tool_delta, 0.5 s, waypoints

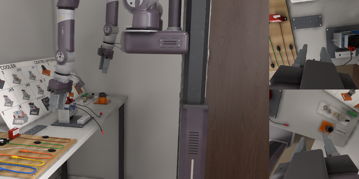R -173 175 1505, -22 96 15, -37 -22 90, 52. L -324 294 1112, -22 97 9, 47 3 88, 41. Base. Camera 1159, 0 19 98, 100 -1 0

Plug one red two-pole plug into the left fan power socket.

R498496497500500500500 L496499498500501499500 B433577397
